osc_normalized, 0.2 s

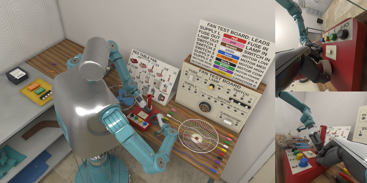R 394 -92 53, -22 72 -66, 57 65 51, 0, tips 15 41 124, 21 51 125, 4 50 124. L 425 -5 68, 57 -12 -81, 20 98 -1, 50, tips 15 -12 124, 21 -76 126, 4 -77 126. Base. Camera -235 -810 1281, 41 57 -71, 83 -56 2

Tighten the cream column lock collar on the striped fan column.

[0.000, 0.000, 0.000, 0.000, 0.000, 0.000, 1.00, 0.000, 0.000, 0.000, 0.000, 0.000, 0.000, 0.000, 0.000, 0.000, 0.003, 0.010, -0.001, 0.011, -0.003, -0.453, 0.27, 0.000, 0.000, 0.000, 0.000, 0.000, 0.000, 0.000, 0.000, 0.000, 0.000, 0.000, 0.000]
